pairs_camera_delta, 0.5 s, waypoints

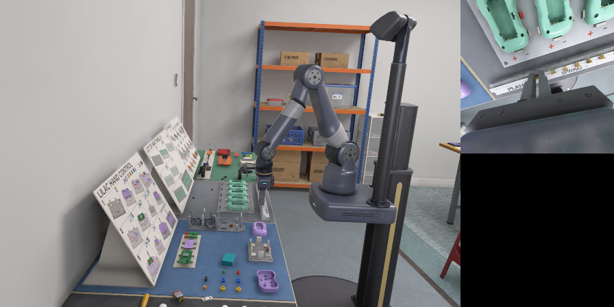R 132 200 1527, -3 95 32, 1 -32 95, 9. Base. Camera 582, 4 -97 -24

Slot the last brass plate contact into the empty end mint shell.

position x=+1 y=+0 z=+7 rotation rx=-8.2 ry=-0.3 rz=+0.0 grip=-8 | base forward=+0 left=+0 turn_left=+0.0
